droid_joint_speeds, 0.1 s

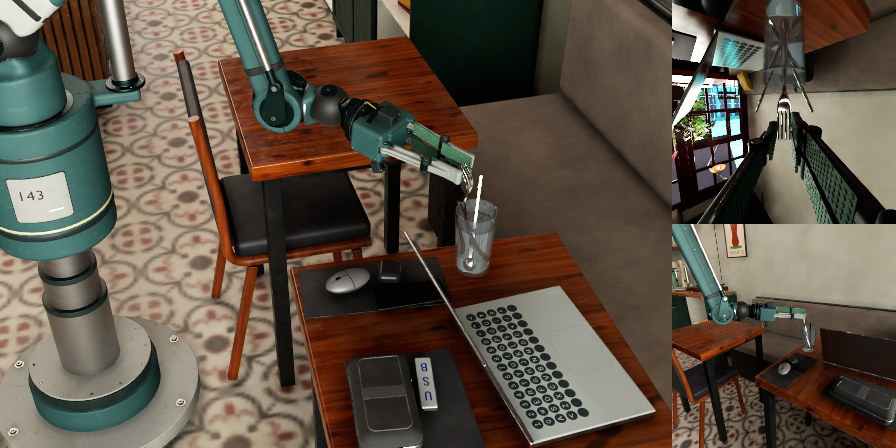R joints -65 46 164 -76 28 79, 555 803 971, 79 61 -11, -61 79 3, 23. Torso joints 172. Camera 1881 273 1896, -78 18 -60, 24 97 -2

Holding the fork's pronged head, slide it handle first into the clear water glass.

[0.01, 0.15, 0.12, 0.01, -0.01, -0.01, 0.90, 0.000]
